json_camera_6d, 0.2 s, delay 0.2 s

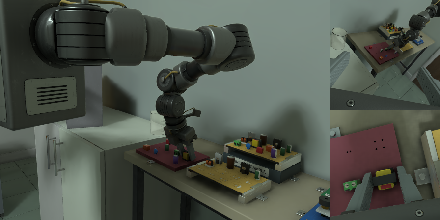R 81 159 979, 30 83 47, 65 17 -74, 39. L -429 -193 1118, 94 34 -11, -12 3 -99, 110. Base. Camera 387, 3 -98 -21
{"right": {"position": [0.081, 0.159, 0.979], "rotation": [0.693, -0.528, 0.491, 0.654, 0.173, -0.737], "gripper": 0.039}, "left": {"position": [-0.429, -0.193, 1.118], "rotation": [0.331, -0.941, -0.067, -0.122, 0.028, -0.992], "gripper": 0.110}, "base": [0.000, 0.000, 0.000]}

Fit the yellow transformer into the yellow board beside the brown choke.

{"right": {"position": [0.081, 0.159, 0.979], "rotation": [0.693, -0.528, 0.491, 0.654, 0.173, -0.737], "gripper": 0.027}, "left": {"position": [-0.429, -0.193, 1.118], "rotation": [0.331, -0.941, -0.067, -0.122, 0.028, -0.992], "gripper": 0.110}, "base": [0.000, 0.000, 0.000]}
